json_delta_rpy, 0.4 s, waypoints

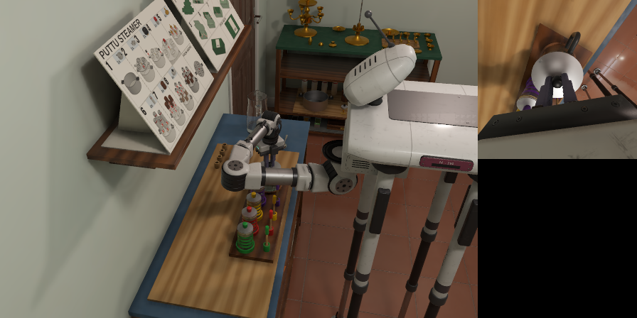R 522 -254 938, 0 0 -100, -78 -63 0, 18. Base. Camera 293 1251 2113, 19 -78 -60, -98 -22 -2

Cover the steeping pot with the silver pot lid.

{"arm": {"position": {"x": 0.3, "y": 0.5, "z": -0.2}, "rotation": {"roll": 0.4, "pitch": 0.1, "yaw": -0.5}, "grip": 0.35}, "base": {"forward": 0.1, "left": 0.3, "turn_left": 0.0}}
